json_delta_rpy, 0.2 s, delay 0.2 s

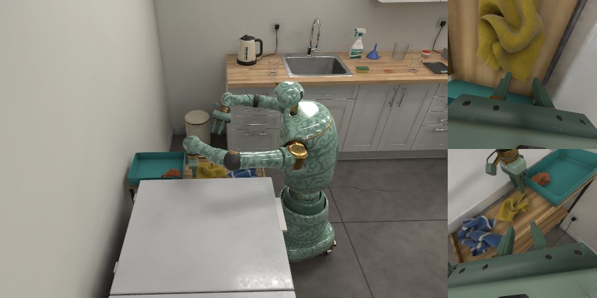R 568 -40 168, 23 73 -65, 95 -31 -1, 33. L 647 204 48, 0 -3 -100, -23 97 -3, 44. Base. Camera 234 1470 1238, 15 -78 -61, -98 -18 -1

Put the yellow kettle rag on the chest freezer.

{"left": {"position": {"x": -0.1, "y": 0.0, "z": -11.4}}}
